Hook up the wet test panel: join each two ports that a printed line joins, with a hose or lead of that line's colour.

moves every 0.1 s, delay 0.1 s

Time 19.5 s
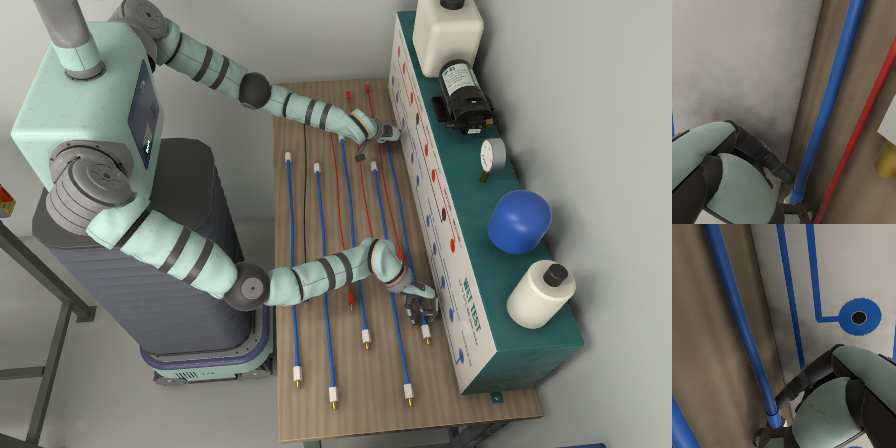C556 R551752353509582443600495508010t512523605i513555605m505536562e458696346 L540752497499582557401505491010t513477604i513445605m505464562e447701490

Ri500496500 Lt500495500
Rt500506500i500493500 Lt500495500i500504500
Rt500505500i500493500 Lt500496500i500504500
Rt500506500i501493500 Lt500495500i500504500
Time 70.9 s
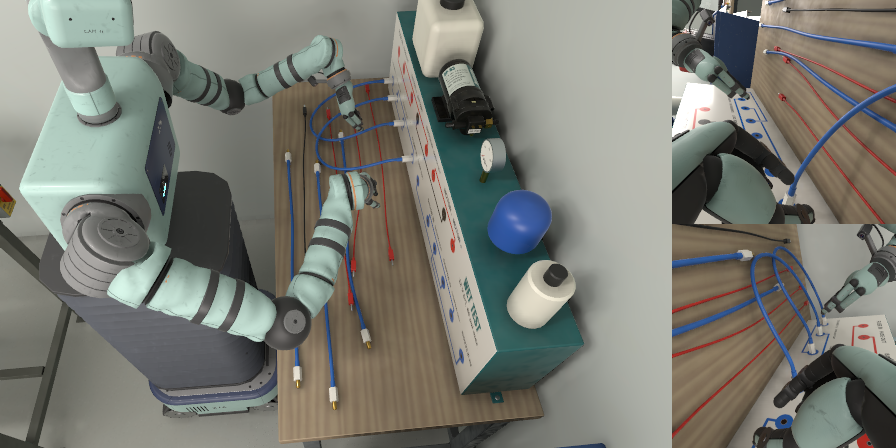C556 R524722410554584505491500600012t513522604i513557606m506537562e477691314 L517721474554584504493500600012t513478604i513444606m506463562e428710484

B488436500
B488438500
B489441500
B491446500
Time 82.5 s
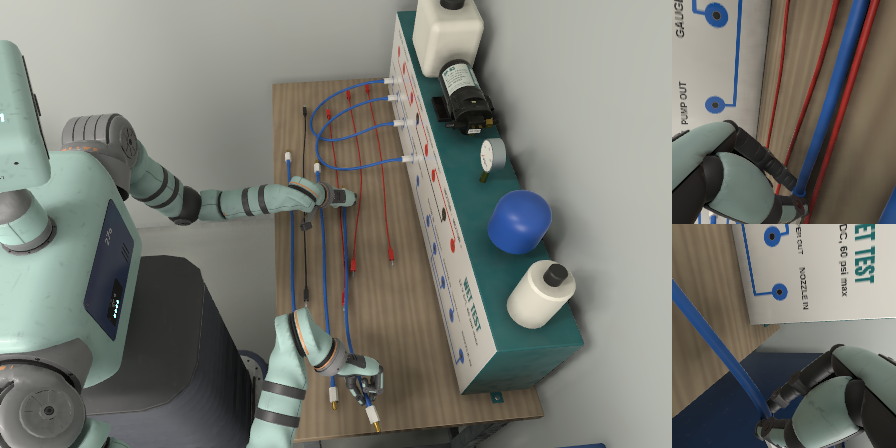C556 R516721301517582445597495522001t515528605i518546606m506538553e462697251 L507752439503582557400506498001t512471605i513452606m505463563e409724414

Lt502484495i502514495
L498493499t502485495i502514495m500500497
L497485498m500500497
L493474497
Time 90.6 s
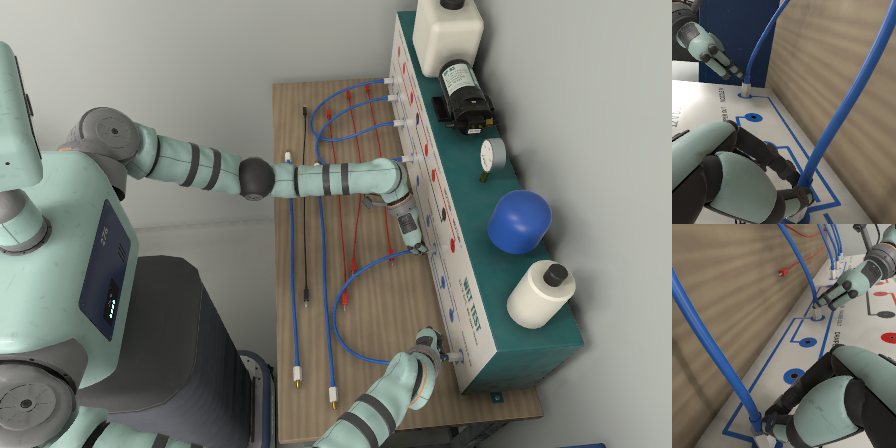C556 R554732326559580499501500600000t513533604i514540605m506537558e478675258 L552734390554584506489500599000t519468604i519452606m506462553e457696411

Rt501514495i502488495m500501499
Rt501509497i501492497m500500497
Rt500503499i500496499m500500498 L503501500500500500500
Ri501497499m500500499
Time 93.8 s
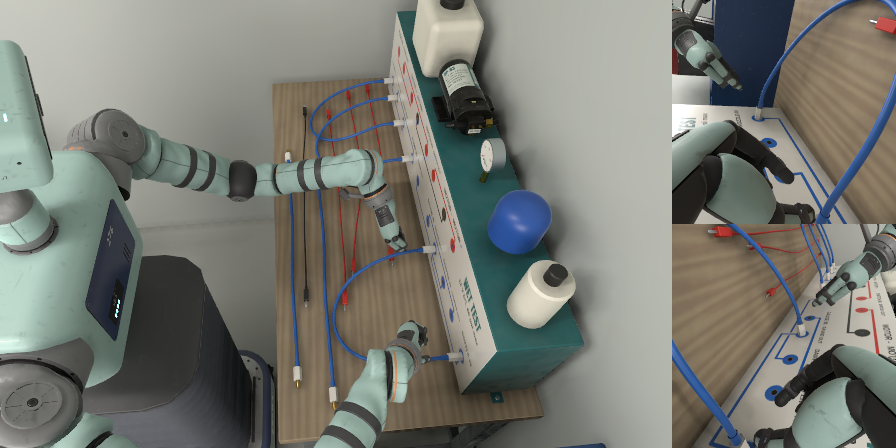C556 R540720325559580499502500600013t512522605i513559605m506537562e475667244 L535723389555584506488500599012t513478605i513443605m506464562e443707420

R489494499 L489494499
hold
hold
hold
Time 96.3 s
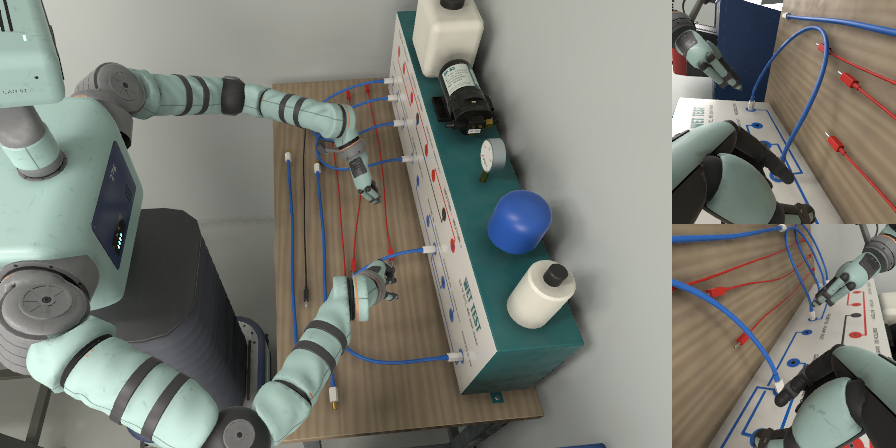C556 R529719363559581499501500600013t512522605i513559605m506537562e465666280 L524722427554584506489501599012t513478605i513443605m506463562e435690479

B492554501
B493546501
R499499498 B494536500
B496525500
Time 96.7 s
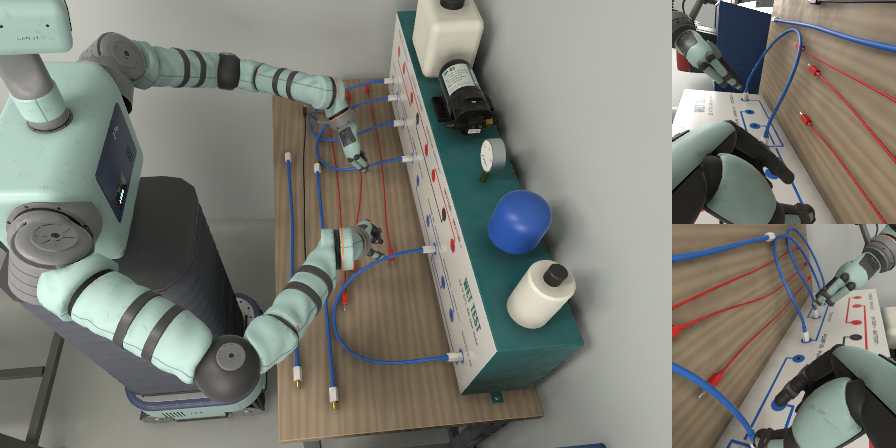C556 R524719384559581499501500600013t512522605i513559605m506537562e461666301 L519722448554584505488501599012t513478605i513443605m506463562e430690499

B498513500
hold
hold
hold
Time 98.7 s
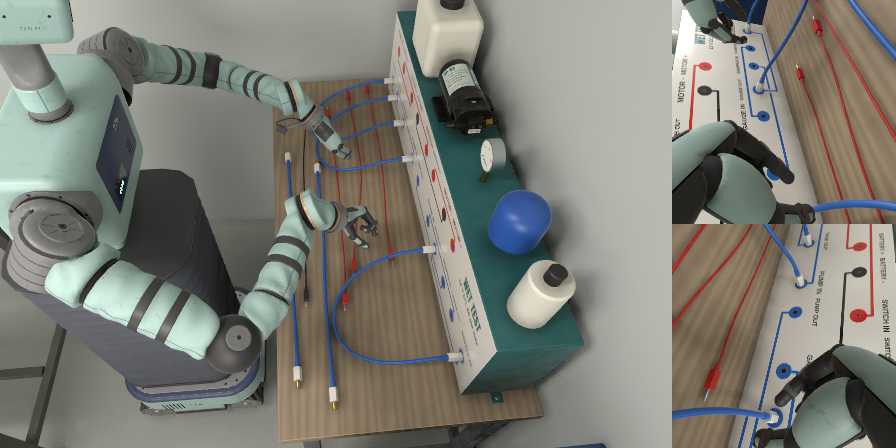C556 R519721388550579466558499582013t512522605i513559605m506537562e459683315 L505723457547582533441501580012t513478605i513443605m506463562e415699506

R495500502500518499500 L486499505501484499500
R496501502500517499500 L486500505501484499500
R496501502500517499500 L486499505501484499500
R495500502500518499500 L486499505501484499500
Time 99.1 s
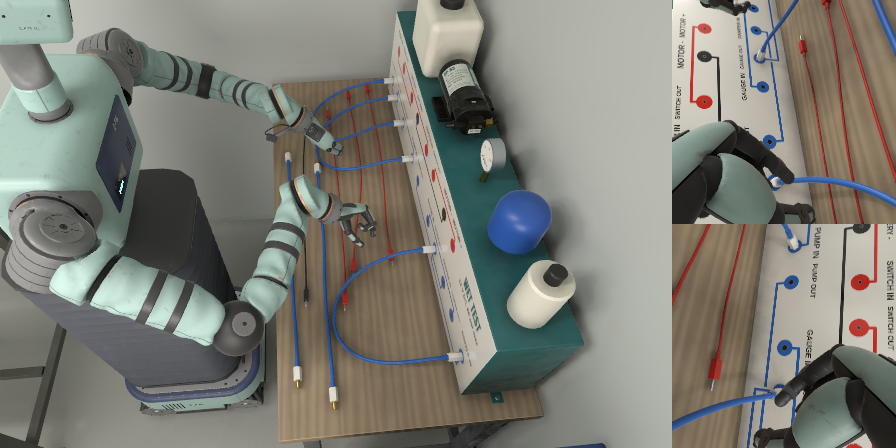C556 R517722389540579454578498563013t512522605i513559605m506537562e458689324 L499723460538581545423501564012t513478605i513443605m506463562e411705502

R495500502500518499500 L486499505501485498500
R496501502500518499500e498508525 L486499505501485498500
R496501502500518499500 L486499506501484499500
R497500502500517499500 L487499505501484499500
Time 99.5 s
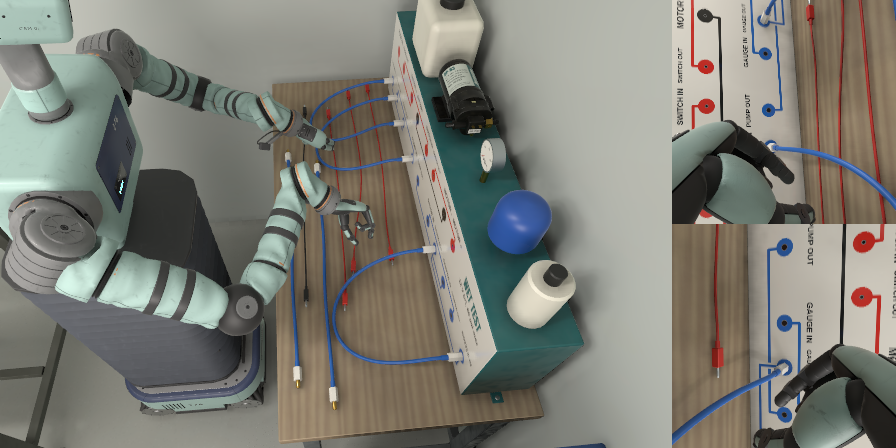C556 R515723390526579445592497539013t512522605i513559605m506537562e456694335 L492723463528580553410503543012t513478605i513443605m506463562e408712496

R497500501500517499500 L487501504501485499500
R496503501499518499500 L487503504501485499500
R495512501499517499500 L487512505501485499500
R495522501500516499500 L486521505501485499500
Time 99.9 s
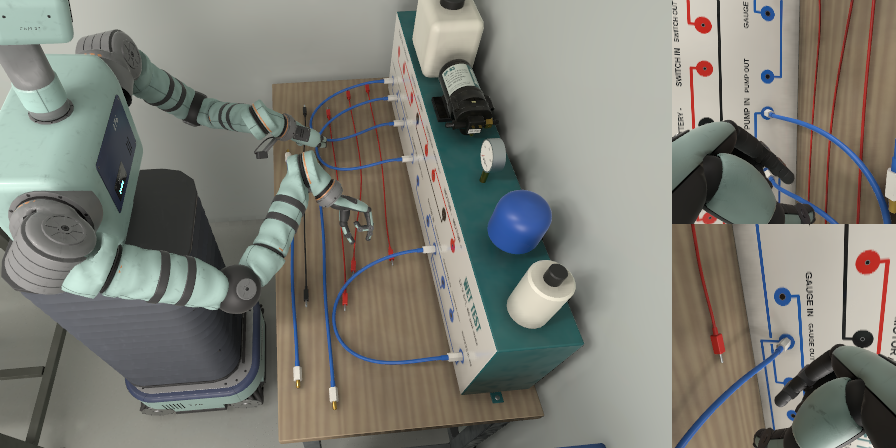C556 R514726390511579439599496513013t512522605i513559605m506537562e453697347 L487726466516579559402504521012t513478605i513443605m506463562e404718488

R496531501500516499500 L485529504500486499500
R496533500500515499500 L486532503500487499500
R496520500500509499500 L491521501501492500500
R498505500
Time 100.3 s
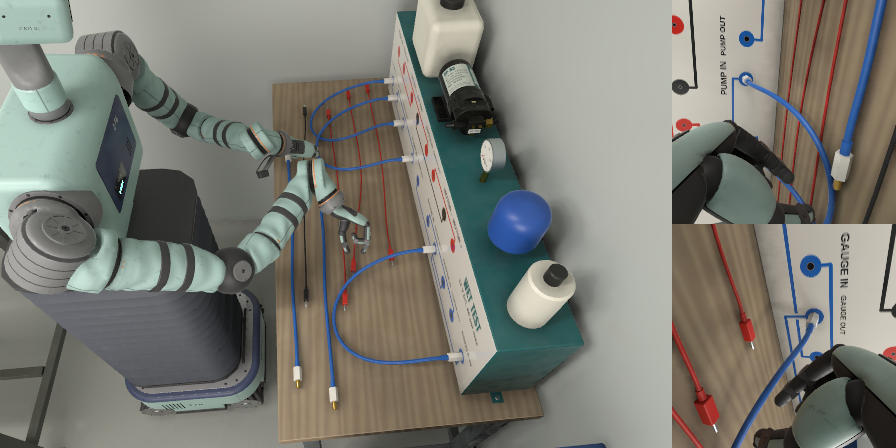C556 R512738391499578438600495492013t512522605i513559605m506537562e449699357 L481738468506579561400505503012t513478605i513443605m506463562e397721484

R499499499 L499499498500500500500
hold
L499498499
hold
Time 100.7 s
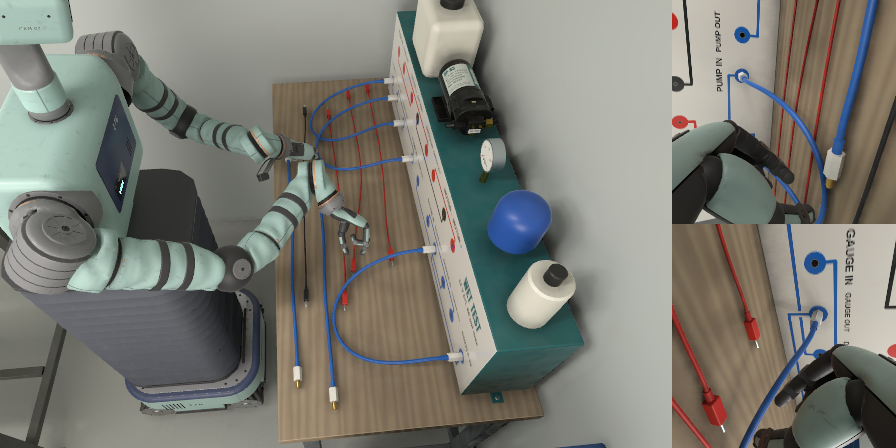C556 R512738391499578438600495492013t512522605i513559605m506537562e449699357 L481739468505579561400505503012t513478605i513443605m506463562e397722484

hold
L499498499
hold
L499498499
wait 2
R499512501501499500500t500501500e502496501
R499524502t501506499i501496499e501496504
R500523501t500502500i500499500
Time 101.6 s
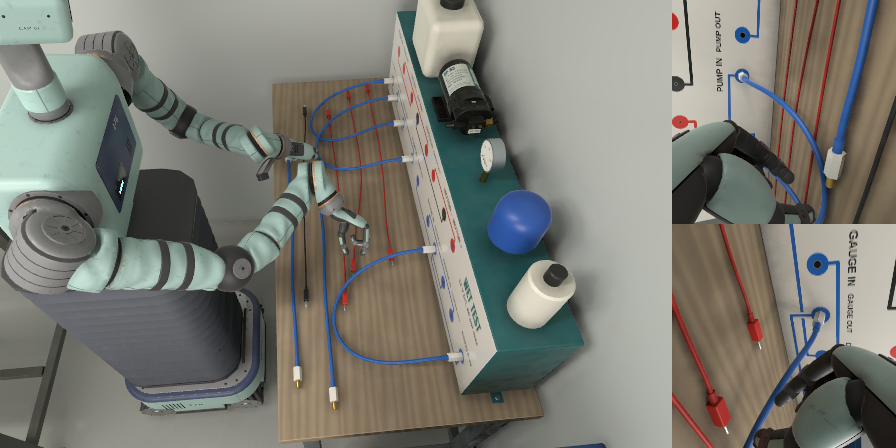C556 R512743391500579438600495493013t512522605i513558605m506537562e449698358 L481738468506579561400505503012t513478605i513443605m506463562e397721484

R499519501501499500500t500503500i500498500
R499515501t501507498i501493498m500500498
R499511499t500501500i500501500m499500500e501497504
R499505499t500505498i500496499m500500499e502497502
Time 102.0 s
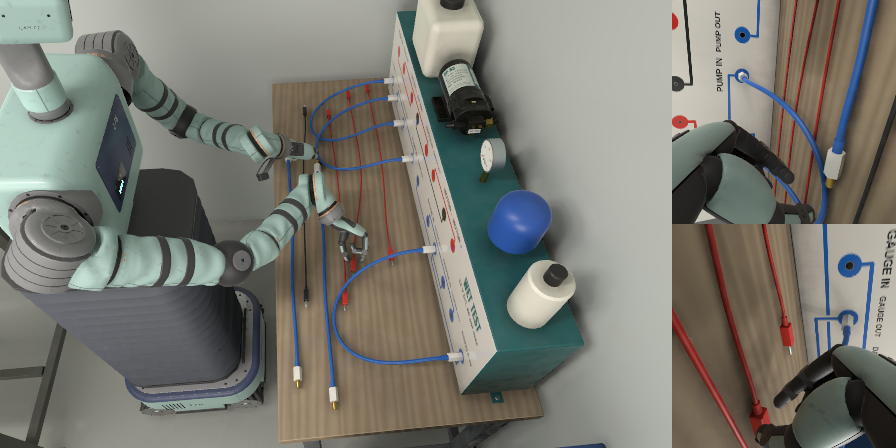C556 R512751392500579439600495494005t513528604i513553604m506537561e449698360 L481739468505579561400505503012t513478605i513443605m506463562e397721484

Rt500496501i499504501m500500501e502498501
Rt500501500i500501500
Rt501506499i501495499m500500499
Rt501508498i501493498m500500497
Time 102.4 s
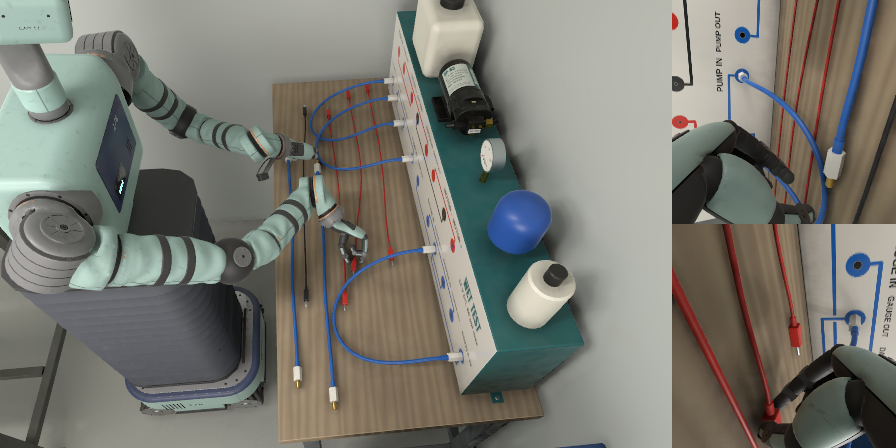C556 R512752392500579439600495494006t513528604i513555605m505537562e449697360 L481739468505579561400505503012t513478605i513443605m506463562e397721484

Rt501508498i501493498
Ri501493498m500500497
R499495503t501507498m500500497
R499492508t500507498
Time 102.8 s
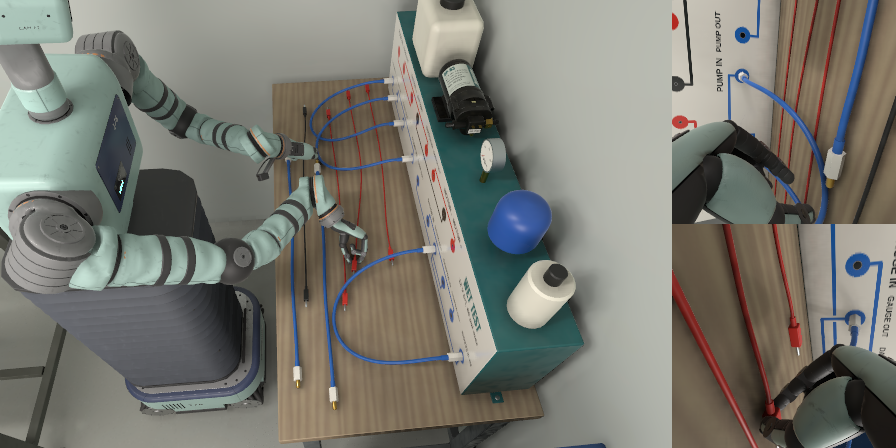C556 R512752392500579439600495494000t513531603i514552604m505537558e449697361 L481739468505579561400505503012t513478605i513443605m506463562e397721484

R498490510i500493498m500500497e503491510
R498489509t500508497i500492498e505490508
R499486507i501491498m500500498e506490505
R498482506m500500498e507491501
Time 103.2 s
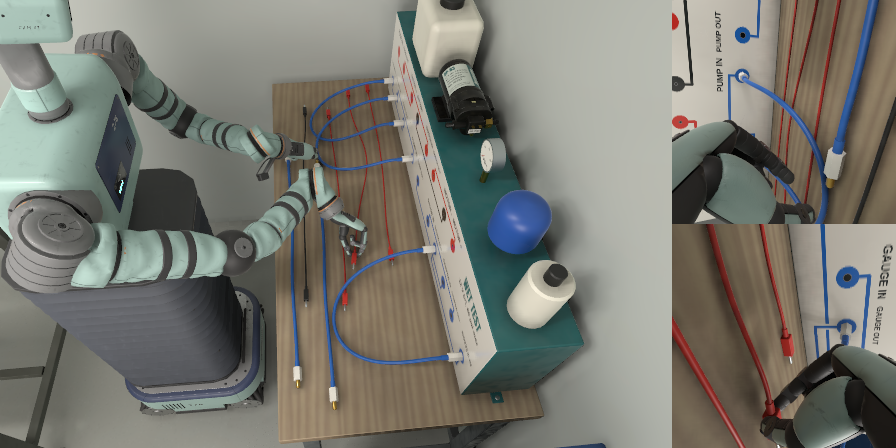C556 R512748397500579439600495494000t513532603i513552604m506537555e451693363 L481739468505579561400505503012t513478605i513443605m506463562e397721484

R496473504e506494496 L499498499
R495465503e505497494
R494462502e503498495
R494465500e502500497
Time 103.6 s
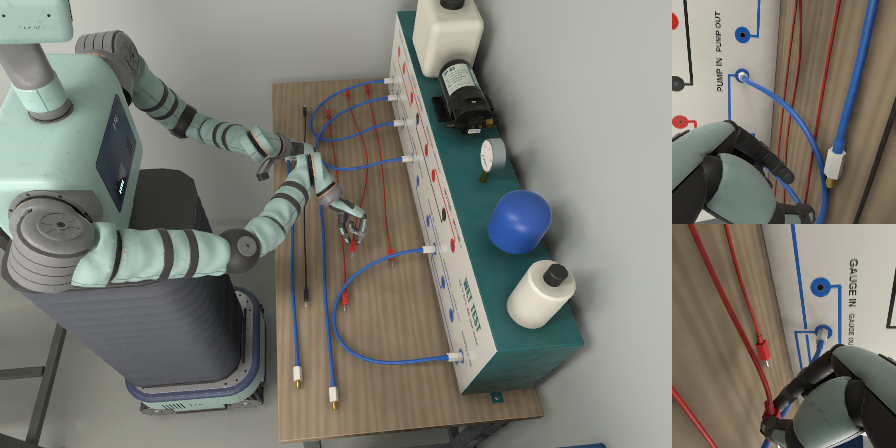C556 R511736399500579439600495494000t513531603i513551605m506537553e453692361 L481739468505579561400505503012t513478605i513443605m506463562e397721484

R496478499
R498492499
hold
hold
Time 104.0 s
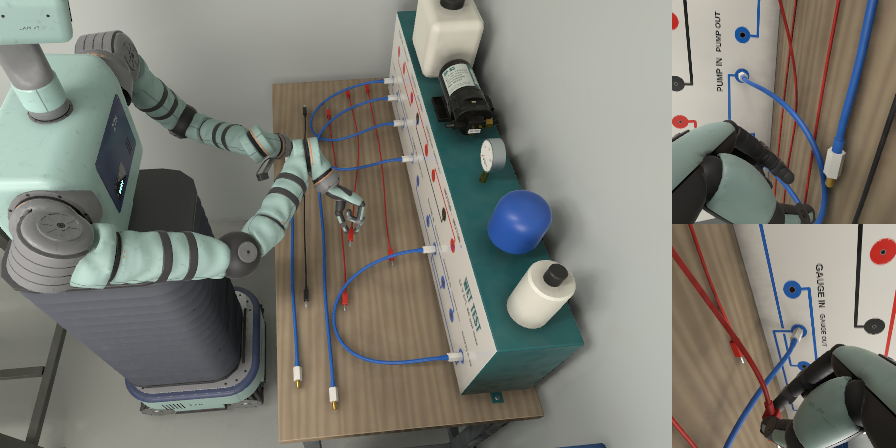C556 R510729399500579439600495494000t513531603i513551605m506537553e453692360 L481739468505579561400505503012t513478605i513443605m506463562e397721484

R498498477
R498497455
R498497447e499516452
R498497446e498510452
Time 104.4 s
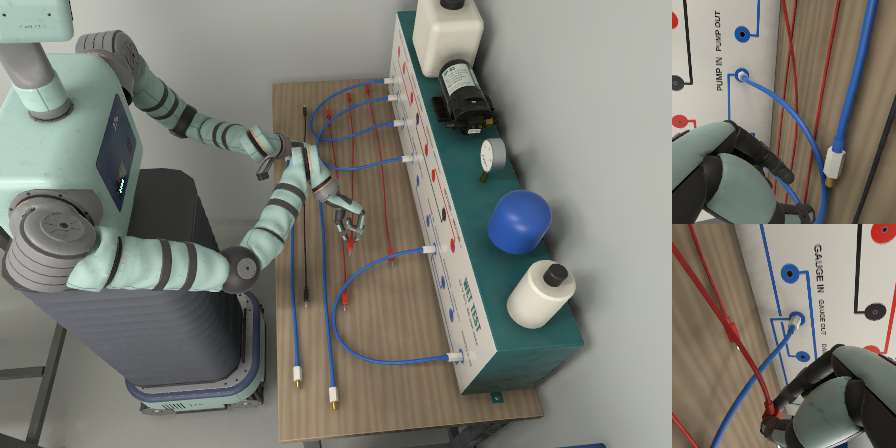C556 R509728387501579439600495494000t513531603i513551605m506537553e452698345 L481739468505579561400505503012t513478605i513443605m506463562e397722484

R499496447e496507454
R499496448e494504454
R498497449t501509497i501490497m500501499e494500454
R498497449e493496455
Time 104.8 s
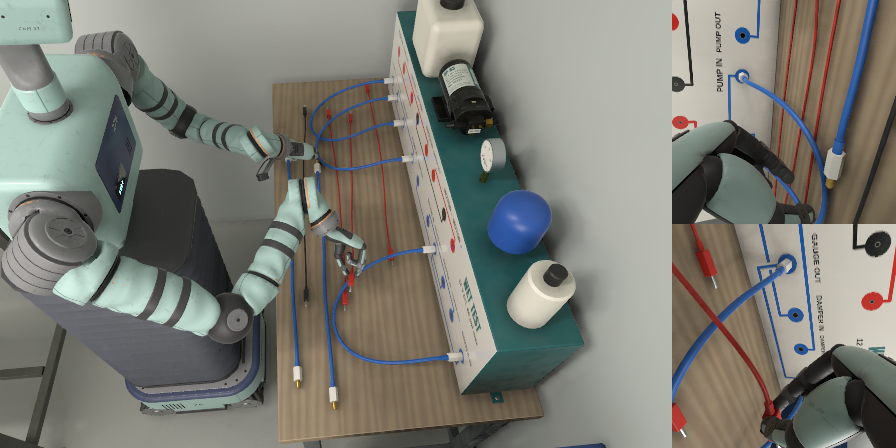C556 R509727364501579439600495494000t513531603i513551605m506537553e450700324 L481739468505579561400505503012t513478605i513443605m506463562e397721484

R498496449e492492455
R498496449e490488456 L502498497
R498497449e489485457 L515498487
R499497449e488482458 L529499477
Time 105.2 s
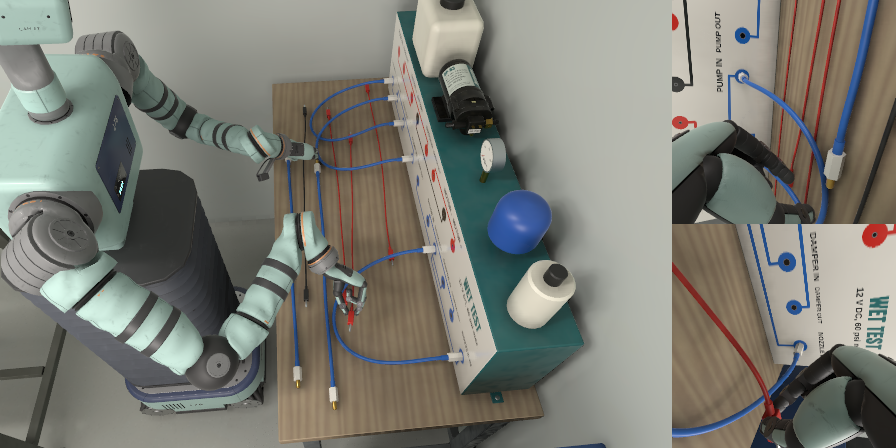C556 R508726341501579439600495494000t513531603i513551605m506538552e445695303 L482738467505579561400505503012t513478605i513443605m506463562e400721481

R499497449e486481460 L535499473
R499496449e484479463 L536498472
R498497450e482477465 L534498473
R498496450e481476468 L532497475
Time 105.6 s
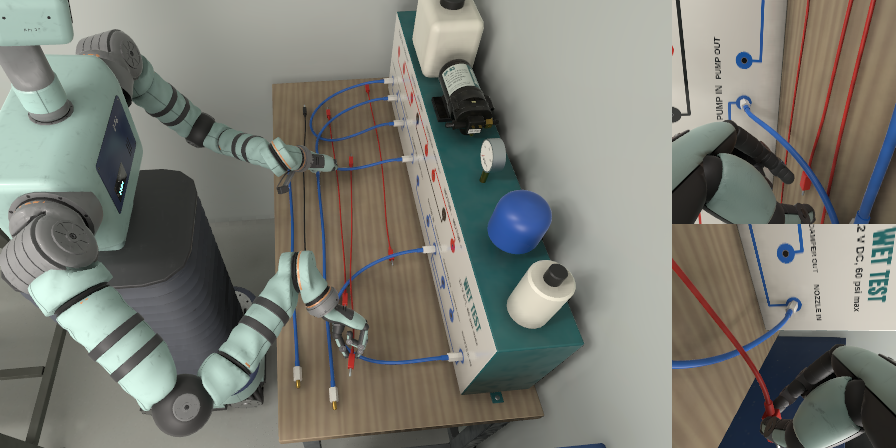C556 R508726318500579439600495494000t513531603i513551605m506538552e437686286 L498739454505579562400504503012t513478605i513443605m506463562e416719470

R498495450e480475471 L532498475
R498496454e482477477 L530498477
R498497472 L517498487
L505499497
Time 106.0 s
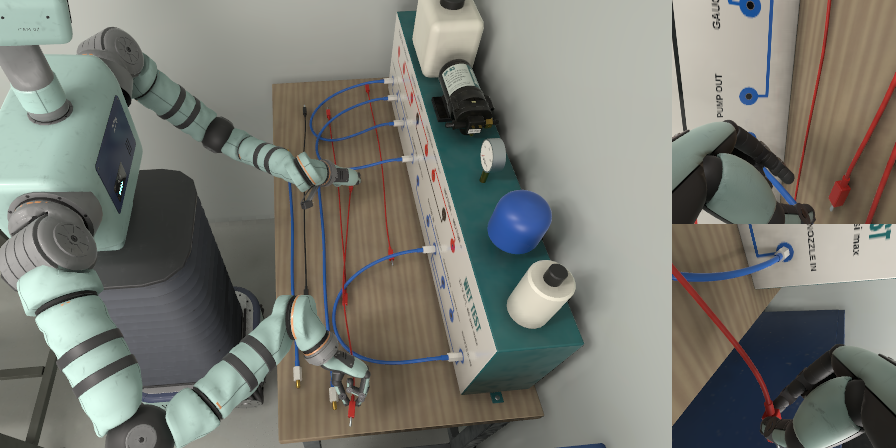C556 R508725297500579439600495494000t513531603i513551605m506538552e430676276 L511738444505578562400504503012t513478605i513443605m506463562e427713462

hold
hold
hold
hold
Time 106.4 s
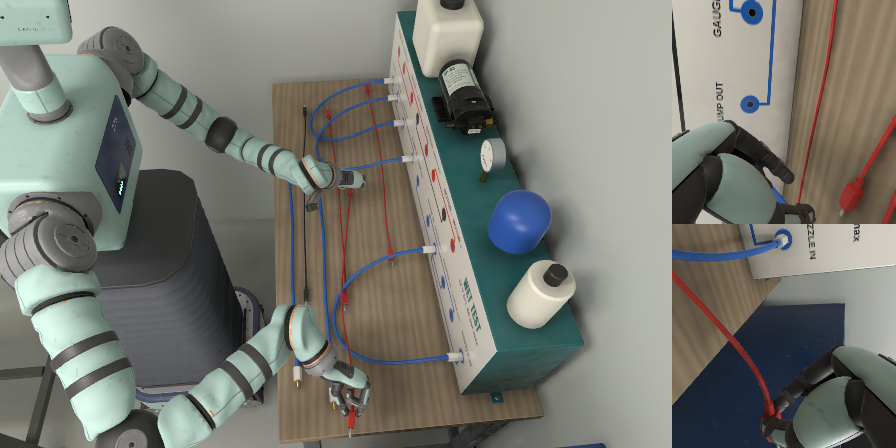C556 R507725297500579439600495494000t513531603i513551605m506538552e429676276 L512738444505579561400505503012t513478605i513443605m506463562e428713462

hold
L499499501
hold
hold
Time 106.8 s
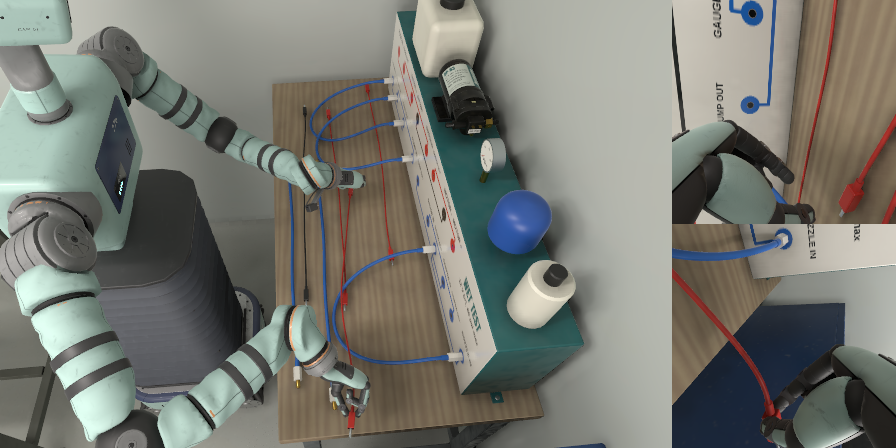C556 R507725297500579439600495494000t513531603i513551605m506538552e429676276 L512739444505579562400505503012t513478605i513443605m506463562e427713462

hold
hold
L498512504500504499500
L497525507500507499500
L497524507500506500500
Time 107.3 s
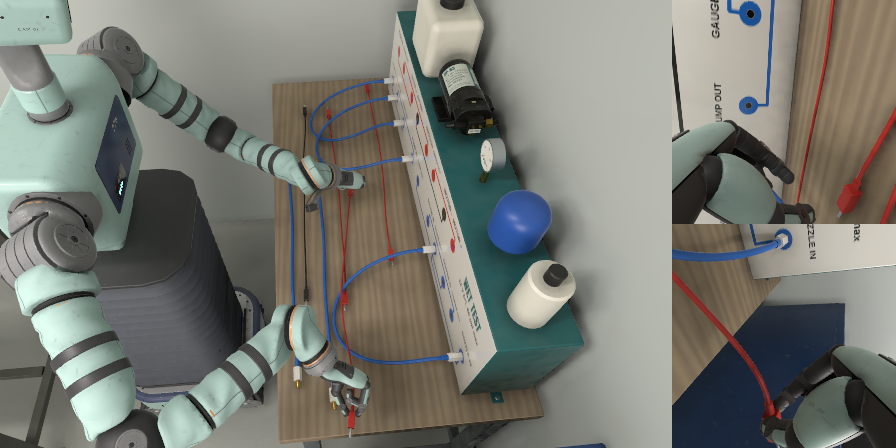C556 R507725297500579439600495494000t513531603i513551605m506538552e430676276 L512743445508578561400505507012t513478605i513443605m506463562e426714466

L498518505500504500500
L498514503e501499506
L498511501
L499506501
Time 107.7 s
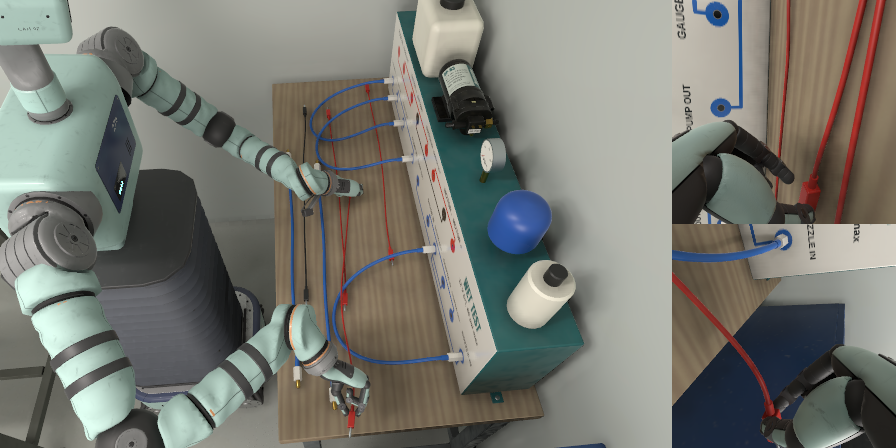C556 R507725297500579439600495494000t513531603i513551605m506538552e430676276 L511751446511578561401505512012t513478605i513443605m506463562e425714469

hold
hold
hold
Lt500494500i500505500
hold
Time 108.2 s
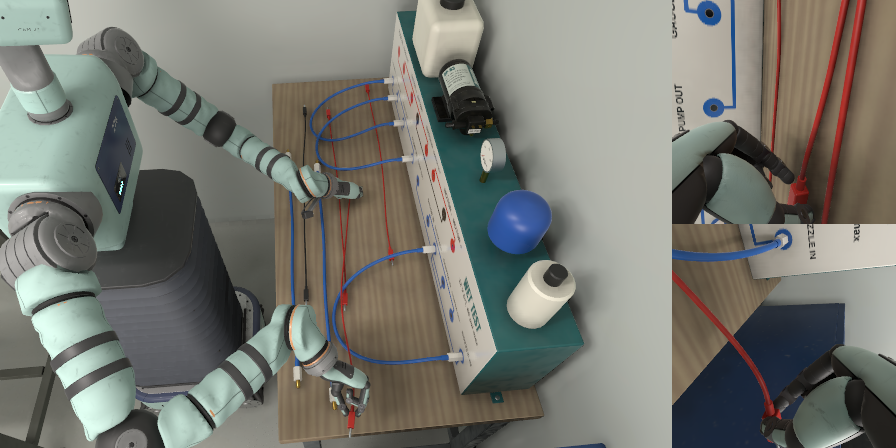C556 R507725297500579439600495494000t513531603i513551605m506538552e430676276 L511752446511578561401505512011t512477605i513444605m506463562e425714469

Li500505500
Lt500495500i500505500
Lt500495500i500505500
Lt500495500i501505500
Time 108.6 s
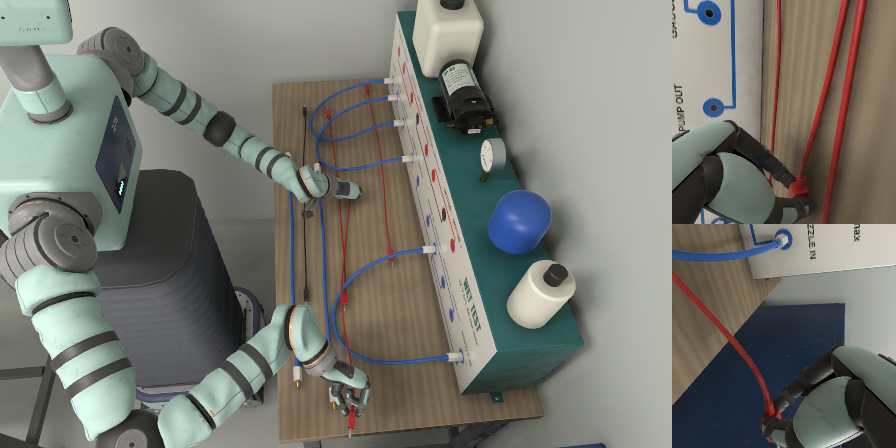C556 R507725297500579439600495494000t513531603i513551605m506538552e430676276 L511752446511578561401505512003t512472605i513449606m506463562e425714469

Lt501496499i501504499
Lt501492497i501508497m500500498
Lt501488495i502512495m500500497
Lt501488495i502512495
L498495500t501487495i502513495m500500497
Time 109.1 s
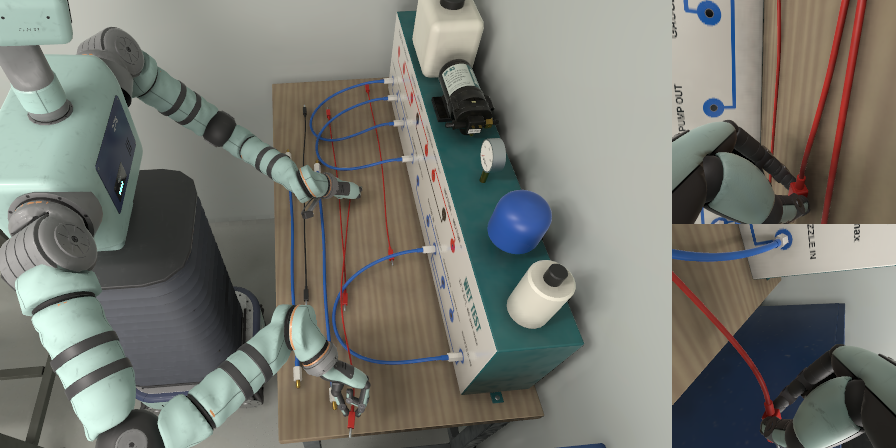C556 R507725297500579439600495494000t513531603i513551605m506538552e430676276 L511752446511578561401505512001t513471604i513451605m506463559e425714469

L497488499
L495480498m500500497
L491471496
L491473497
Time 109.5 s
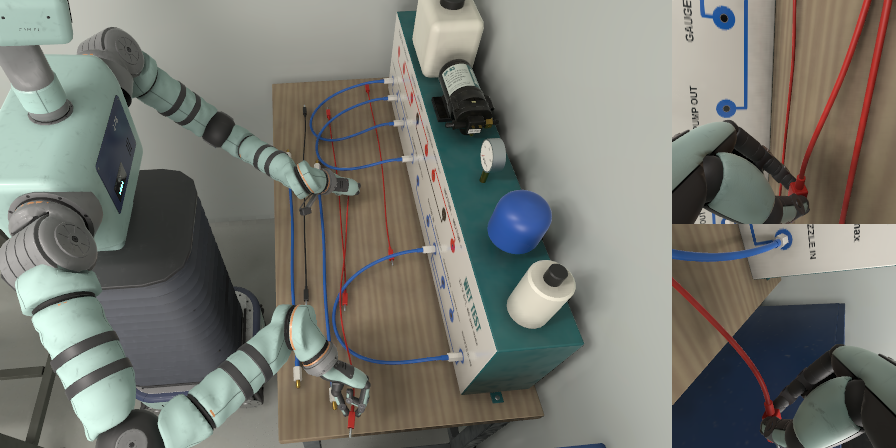C556 R507725297500579439600495494000t513531603i513551605m506538552e429676276 L509744445512579561401505512001t512470604i513451605m506463557e424715468

L495486499t502487496m500500498
hold
L499499501
Li502512496m500500498
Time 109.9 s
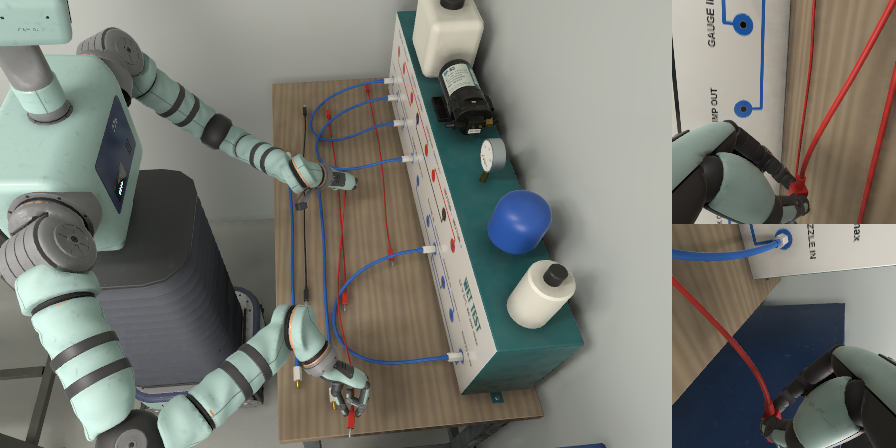C556 R507725297500579439600495494000t513531603i513551605m506538552e430676276 L508741444511578561401505512001t513471604i513451605m506463555e423715468

hold
R497498501500499500500 L494496500500501500500
R487498502500495500500 L478486496500504500500e487506507
R477498504500490500500 L462477493500507500500e477511509
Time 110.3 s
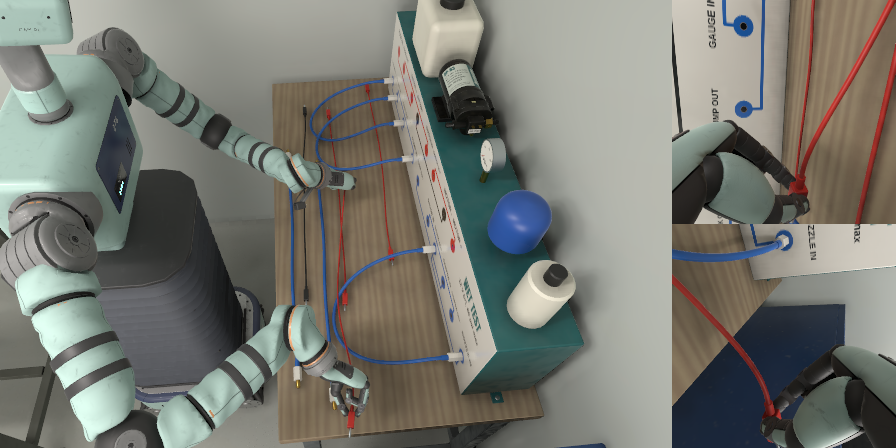C556 R507725297501579439600495496000t513531603i513551605m506538552e429676275 L506740444512578561401505513001t513470604i513451605m506463553e423716468

R473497505500489500500 L455473492500509500500e473512507
R474496505500489501500 L456472491500509501500e476511503
R479495506500488501500 L464473490500509501500
R486494509500487501500 L473474488500510501500
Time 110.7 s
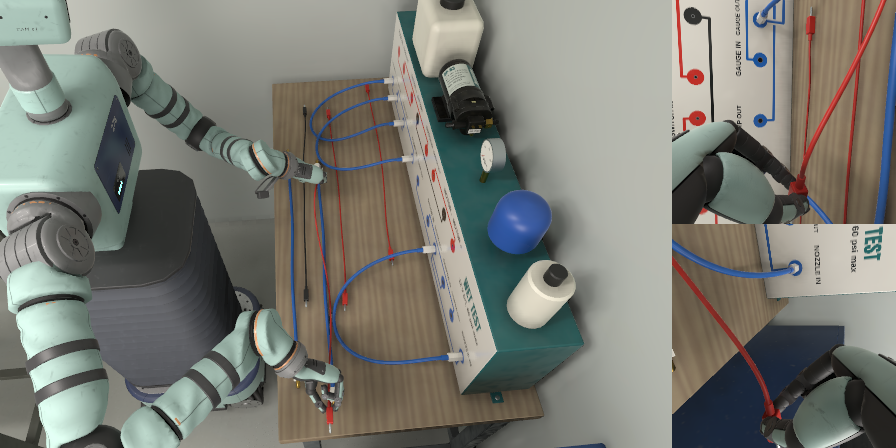C556 R495724299513579440599495515000t513531603i513551605m506538552e419668268 L486727439522579558404505529001t513470604i513451605m506463553e410721471

R494487514500485501500 L486475486500511501500
R499480518500484501500 L498476484500513501500
R503477521500483501500 L506476483500514501500
R506476522500483501500 L509476482500514501500
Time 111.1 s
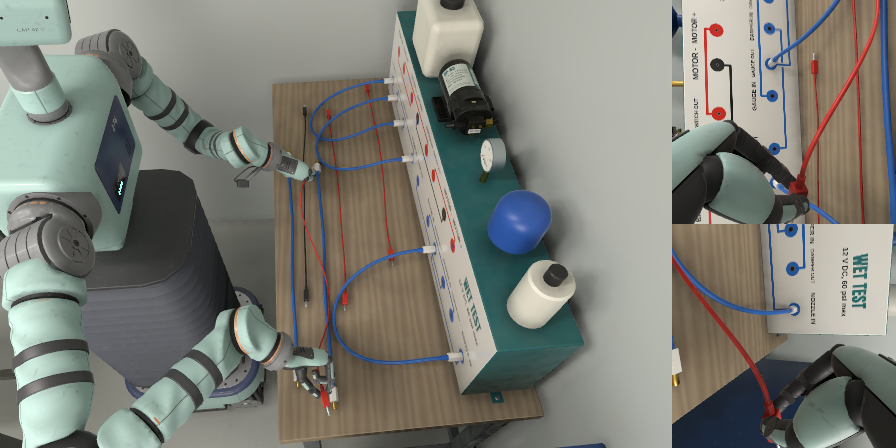C556 R495717307526579445592497539000t513531603i513551605m506538552e418660266 L485717432531579553412504547001t513470604i513451605m506463553e413721468

R507475521500483501500 L510475482500514501500e526488497
R506478519501484501500 L509477484500512501500e529484505
R503486512501491500500 L505487491500507501500e518488506
R500494504500497500500
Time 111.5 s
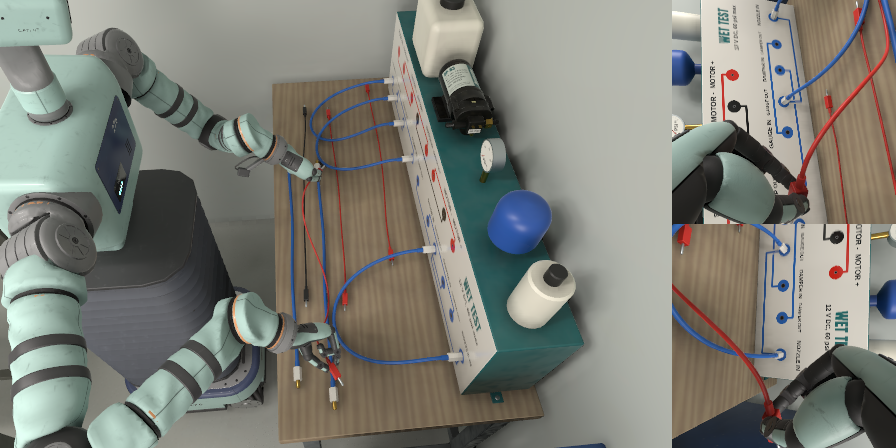C556 R498709314536580452582498558001t513531603i513551605m506538552e419655266 L489708424538579547421502561001t513470604i513451605m506463553e423715468

R499498501 L499498501
hold
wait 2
L499499502
L499499502
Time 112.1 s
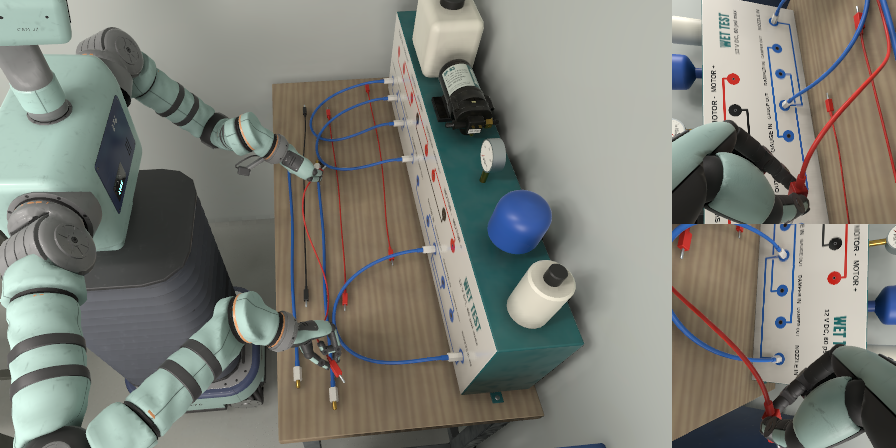C556 R498709314536580452581498558000t513531603i513551605m506538552e419655266 L489708424538580547421502561001t513470604i513451605m506463553e423715469

R499498502
hold
R499498501t502508498
hold
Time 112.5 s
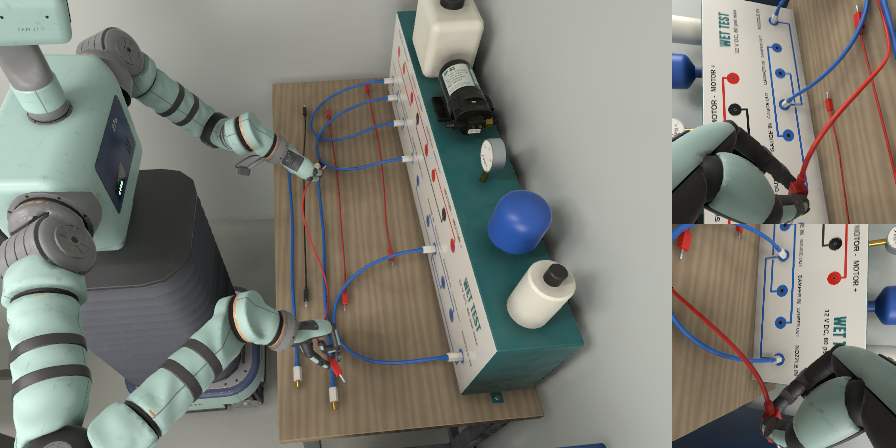C556 R498709315536580452581498558001t513531603i513551605m506538552e419655266 L489708425538580547421502561001t513470604i513451605m506463553e423715469

B504503500
Rt501510497i502490496 B514512500
L501500503 B525522501
L504502507499500500500 B532528501
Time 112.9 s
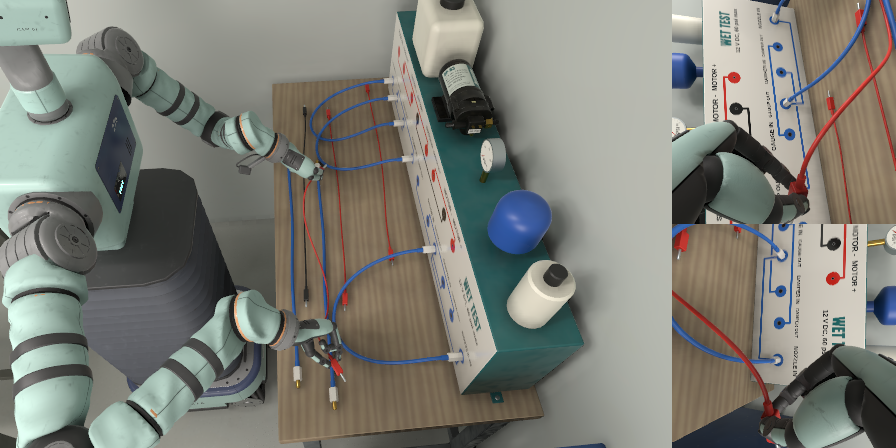C556 R501708317537580452581497558001t514531604i513550604m506538552e425655272 L491707427539579548421502561001t513470604i513451605m506463553e428715475

B534529501
B530525500
B520517500
hold
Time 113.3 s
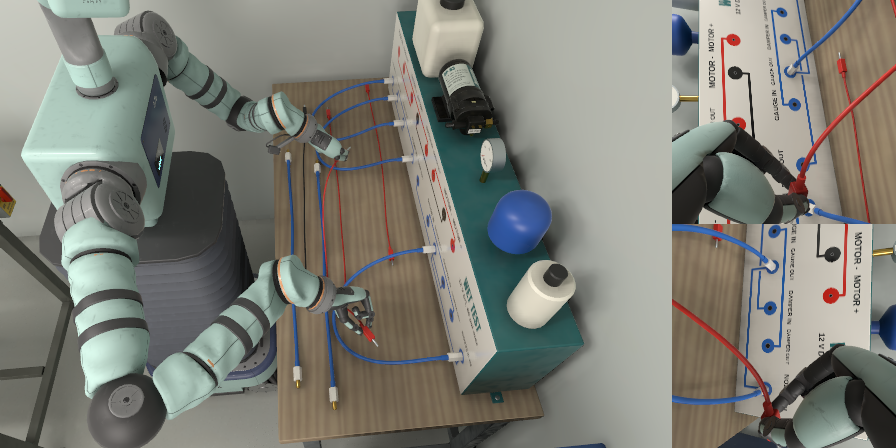C556 R515709332536580452581499558001t514531604i514550604m506538552e435655282 L506709442538580546421502561001t513470604i513451605m506463553e438715485

hold
hold
hold
hold
